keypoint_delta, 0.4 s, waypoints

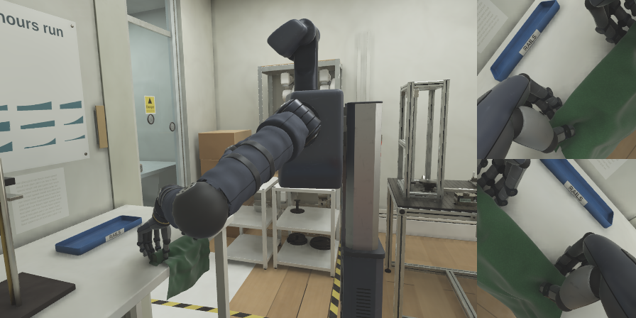R -177 403 1018, -3 100 1, -98 -4 20, 18, tips 22 30 124, 15 64 125, 2 61 126, -13 54 121, -28 55 109. L -252 402 881, -2 100 1, 71 3 -70, 19, tips 23 -26 125, 23 -62 127, 3 -58 127, -12 -52 123, -28 -52 109. Base. Camera 421, -1 14 99, 100 4 0

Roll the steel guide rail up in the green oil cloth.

R502495501431495532461485524t499542480i504474490m502484493r501496498l500500500 L503495495432496542456484518t499453477i496531486m501517492r501506497l500500500 B500500500
